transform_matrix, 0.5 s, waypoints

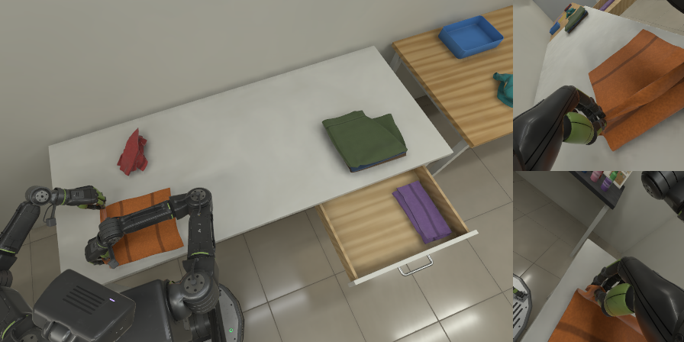R 304 117 887, -2 0 -100, 0 100 0, 0, tips 14 52 118, 24 61 126, 3 60 126, -13 54 122, -27 54 109. L 519 122 887, 0 -4 -100, 0 100 -4, 0, tips 19 -48 121, 21 -61 127, 5 -55 125, -12 -51 122, -28 -53 110. Base. Camera -84 -364 2066, 41 -13 -90, -33 -94 -2
right matrix: -1.000 -0.001 -0.023 0.304 -0.001 1.000 0.004 0.117 0.023 0.004 -1.000 0.887; gripper: 0.000; thumb: 0.014 0.052 0.118; index: 0.024 0.061 0.126; middle: 0.003 0.060 0.126; ring: -0.013 0.054 0.122; little: -0.027 0.054 0.109
left matrix: -1.000 -0.004 -0.004 0.519 -0.004 0.999 -0.040 0.122 0.004 -0.040 -0.999 0.887; gripper: 0.000; thumb: 0.019 -0.048 0.121; index: 0.021 -0.061 0.127; middle: 0.005 -0.055 0.125; ring: -0.012 -0.051 0.122; little: -0.028 -0.053 0.110
base: 0.000 0.000 0.000

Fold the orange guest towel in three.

right matrix: -1.000 0.019 -0.017 0.304 0.016 0.987 0.159 0.082 0.019 0.159 -0.987 0.880; thumb: 0.020 0.075 0.104; index: 0.020 0.037 0.115; middle: 0.005 0.046 0.120; ring: -0.013 0.053 0.122
left matrix: -1.000 0.025 0.002 0.519 0.025 0.998 -0.063 0.083 -0.004 -0.063 -0.998 0.879; thumb: 0.021 -0.078 0.102; index: 0.020 -0.034 0.114; middle: 0.005 -0.045 0.120; little: -0.027 -0.053 0.110
